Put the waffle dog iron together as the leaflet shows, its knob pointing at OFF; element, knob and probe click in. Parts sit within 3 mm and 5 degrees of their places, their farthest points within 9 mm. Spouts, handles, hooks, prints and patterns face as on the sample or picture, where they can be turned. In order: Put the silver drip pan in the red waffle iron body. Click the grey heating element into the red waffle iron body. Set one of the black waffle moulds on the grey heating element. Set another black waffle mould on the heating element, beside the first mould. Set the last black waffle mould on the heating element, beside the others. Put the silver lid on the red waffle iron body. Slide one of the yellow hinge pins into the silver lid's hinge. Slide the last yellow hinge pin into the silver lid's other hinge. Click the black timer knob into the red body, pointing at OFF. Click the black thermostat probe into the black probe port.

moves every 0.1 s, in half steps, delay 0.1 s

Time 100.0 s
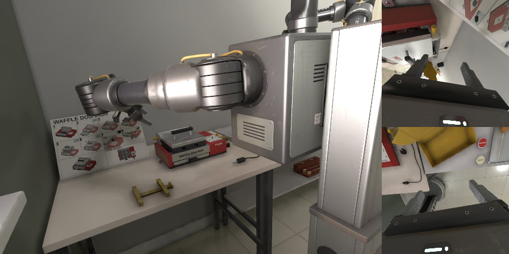C515 R617533529490599506584505553110e675458493 L438560514548562563462450578080e426516411

R552504492501490511500e563530462
R547510489500488513500e561536463
R541516487502486515500e560546465
R534520485501482517500e559554469
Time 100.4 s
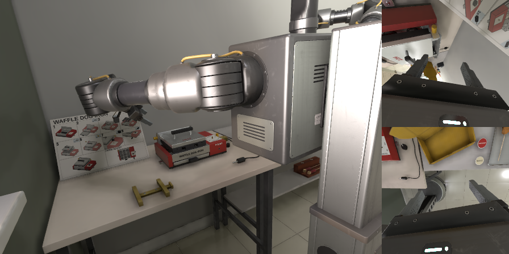C515 R627534527482598506580511559110e688465485 L438560514548562563462450578080e426516411

R522526481501480519500e553560474
R512530481503476520500e548566478
R499532481505472520500e542572485
R487536480504468522500e533576493
